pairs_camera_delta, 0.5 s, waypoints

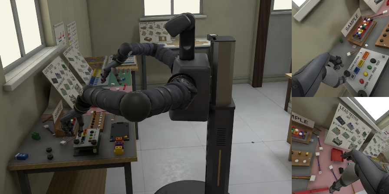R -203 -87 1651, 4 94 34, -91 -11 39, 96, tips 15 -12 123, 21 106 124, 4 106 125, -13 107 122, -28 104 102. L -305 156 1217, 3 94 35, 93 10 -36, 27, tips 15 -26 124, 24 -68 125, 6 -69 125, -10 -40 66, -21 -39 59. Base. Camera 659, -4 -94 -35

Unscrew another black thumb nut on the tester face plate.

R: position x=+0 y=+0 z=+0 | L: position x=+2 y=+27 z=+10 grip=-6 thumb thumb_x=+0 thumb_y=-5 thumb_z=+0 index index_x=+0 index_y=+4 index_z=+0 middle middle_x=+0 middle_y=+4 middle_z=+0 ring ring_x=+0 ring_y=+0 ring_z=-1 little little_x=-1 little_y=+0 little_z=+0
